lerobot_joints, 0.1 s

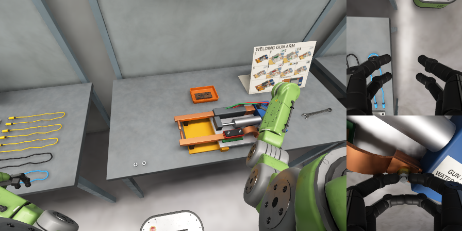R joints 39 28 13 61 122 132 150, 452 -546 96, -15 -9 -98, 52 -86 0, 12, tips 19 -14 131, 18 14 132, -18 6 127, -18 -5 127. L joints 57 -16 66 62 61 -148 5, 304 531 165, 0 0 -100, -100 -1 0, 45, tips 19 31 146, 18 -31 146, -18 -31 147, -18 31 146. Torso joints 819. Base. Head -9 54. Camera 105 -11 824, 57 -9 -81, -15 -99 0
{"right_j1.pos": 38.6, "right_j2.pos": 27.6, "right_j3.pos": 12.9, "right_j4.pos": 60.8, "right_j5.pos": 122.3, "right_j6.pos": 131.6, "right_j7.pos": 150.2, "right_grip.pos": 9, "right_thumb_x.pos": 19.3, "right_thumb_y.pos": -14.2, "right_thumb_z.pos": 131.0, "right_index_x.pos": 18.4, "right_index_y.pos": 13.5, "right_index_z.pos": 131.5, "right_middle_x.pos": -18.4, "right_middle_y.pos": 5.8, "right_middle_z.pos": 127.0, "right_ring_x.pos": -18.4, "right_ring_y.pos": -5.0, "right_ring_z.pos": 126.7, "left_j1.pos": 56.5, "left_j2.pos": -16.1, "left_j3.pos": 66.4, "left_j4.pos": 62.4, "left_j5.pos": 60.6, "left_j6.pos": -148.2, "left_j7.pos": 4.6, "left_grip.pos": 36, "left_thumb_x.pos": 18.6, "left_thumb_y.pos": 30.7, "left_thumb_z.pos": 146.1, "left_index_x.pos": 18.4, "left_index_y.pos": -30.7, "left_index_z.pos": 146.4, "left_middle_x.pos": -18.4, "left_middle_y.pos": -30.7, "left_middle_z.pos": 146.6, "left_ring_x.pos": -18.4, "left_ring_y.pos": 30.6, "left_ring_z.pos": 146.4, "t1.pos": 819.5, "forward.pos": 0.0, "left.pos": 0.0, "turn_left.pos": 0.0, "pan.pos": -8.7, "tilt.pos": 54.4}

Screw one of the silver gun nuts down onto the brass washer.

{"right_j1.pos": 38.7, "right_j2.pos": 27.5, "right_j3.pos": 12.9, "right_j4.pos": 60.8, "right_j5.pos": 122.4, "right_j6.pos": 131.5, "right_j7.pos": 150.4, "right_grip.pos": 0, "right_thumb_x.pos": 18.7, "right_thumb_y.pos": 3.3, "right_thumb_z.pos": 118.7, "right_index_x.pos": 20.4, "right_index_y.pos": -15.4, "right_index_z.pos": 109.5, "right_middle_x.pos": -18.4, "right_middle_y.pos": -12.4, "right_middle_z.pos": 113.4, "right_ring_x.pos": -18.4, "right_ring_y.pos": 13.0, "right_ring_z.pos": 113.3, "left_j1.pos": 56.6, "left_j2.pos": -16.1, "left_j3.pos": 66.5, "left_j4.pos": 62.4, "left_j5.pos": 60.6, "left_j6.pos": -148.3, "left_j7.pos": 4.6, "left_grip.pos": 36, "left_thumb_x.pos": 18.6, "left_thumb_y.pos": 30.7, "left_thumb_z.pos": 146.1, "left_index_x.pos": 18.4, "left_index_y.pos": -31.6, "left_index_z.pos": 146.3, "left_middle_x.pos": -18.4, "left_middle_y.pos": -31.5, "left_middle_z.pos": 146.5, "left_ring_x.pos": -18.4, "left_ring_y.pos": 30.6, "left_ring_z.pos": 146.3, "t1.pos": 819.4, "forward.pos": 0.0, "left.pos": 0.0, "turn_left.pos": 0.0, "pan.pos": -8.7, "tilt.pos": 54.4}
